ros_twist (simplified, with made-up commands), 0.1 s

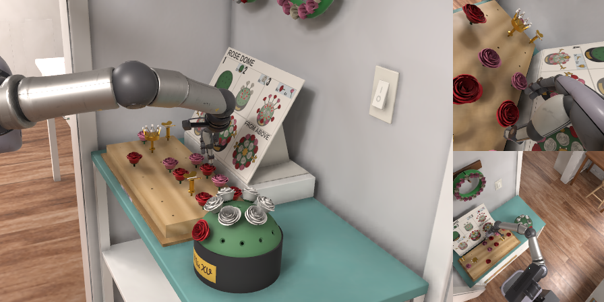R 578 -68 949, 0 0 -100, 26 97 0, 61, tips 12 2 104, 20 75 105, 5 76 105, -8 34 55. Base. Camera 34 -1230 1503, 42 82 -39, 89 -45 3

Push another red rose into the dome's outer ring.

twist: {linear: {x: -0.008, y: -0.009, z: -0.055}, angular: {x: 0.00, y: 0.00, z: 0.00}}
gripper: {position: 0.051}
thumb: {thumb_x: 0.000, thumb_y: 0.000, thumb_z: 0.000}
index: {index_x: 0.000, index_y: 0.000, index_z: 0.000}
middle: {middle_x: 0.000, middle_y: 0.000, middle_z: 0.000}
ring: {ring_x: 0.000, ring_y: 0.000, ring_z: 0.000}
cmd_vel: {linear: {x: 0.000, y: 0.000}, angular: {z: 0.00}}
